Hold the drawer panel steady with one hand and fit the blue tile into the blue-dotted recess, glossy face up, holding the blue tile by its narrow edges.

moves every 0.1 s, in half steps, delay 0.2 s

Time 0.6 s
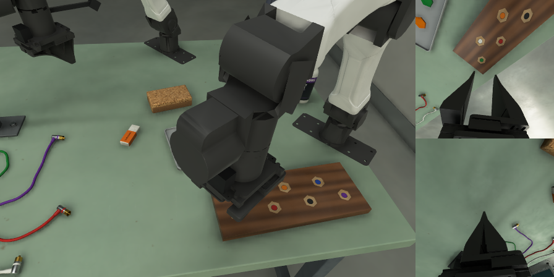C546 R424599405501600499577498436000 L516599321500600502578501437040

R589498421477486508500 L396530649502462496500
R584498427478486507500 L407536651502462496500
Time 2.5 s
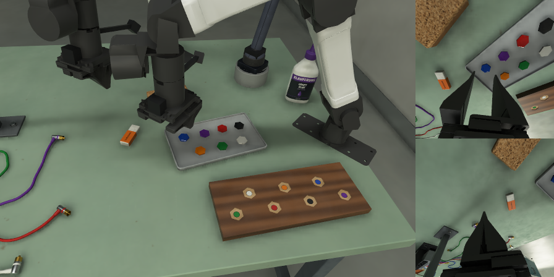C546 R446601387498599486586495450000 L491612369502600503590499457040

L498560482
L504566483
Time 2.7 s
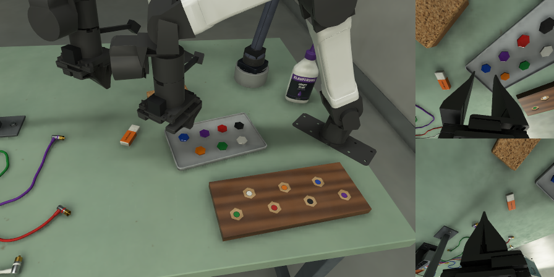C546 R446601387498599486586495450000 L491613368502600503590500457040

L506562484496502498500
L506548487498502497500
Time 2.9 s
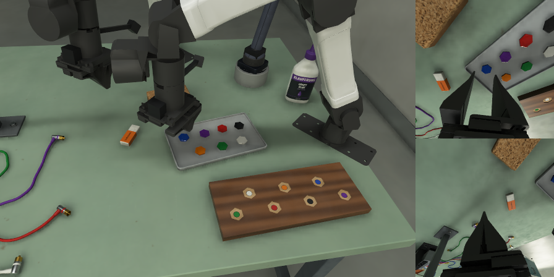C546 R446601387498599486586495450000 L491616368501600502590500457040

L504534488
hold
